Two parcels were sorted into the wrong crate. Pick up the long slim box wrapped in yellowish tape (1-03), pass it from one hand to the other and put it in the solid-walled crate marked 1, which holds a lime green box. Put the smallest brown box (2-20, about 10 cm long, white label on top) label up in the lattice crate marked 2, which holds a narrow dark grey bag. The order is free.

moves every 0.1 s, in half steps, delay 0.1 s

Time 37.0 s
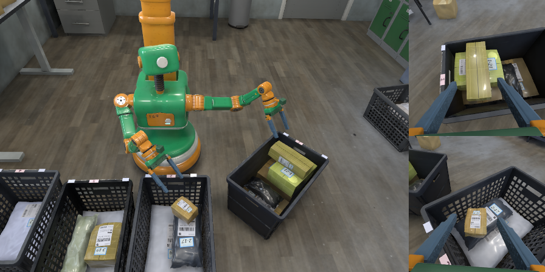C545 R479727403561564453438500421080e424729457 L604720476544576452426500432080e550713522

hold
hold
hold
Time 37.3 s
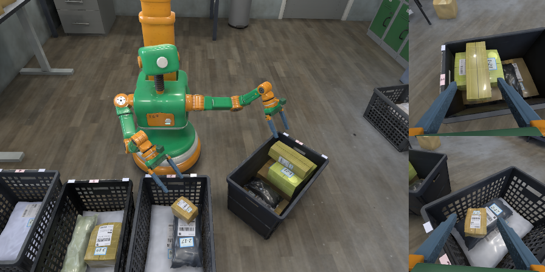C545 R479727403561564453438500421080e424729457 L604720476544576452426500432080e550713522

done
